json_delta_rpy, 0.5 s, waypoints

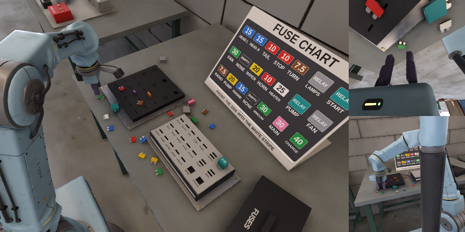R 354 321 43, 0 0 -100, -47 -88 0, 28. Base. Camera 251 -274 585, 37 51 -78, 82 -57 2

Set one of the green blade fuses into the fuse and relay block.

{"arm": {"position": {"x": -0.9, "y": 0.8, "z": -36.6}, "rotation": {"roll": 0.1, "pitch": 0.2, "yaw": 0.0}}}
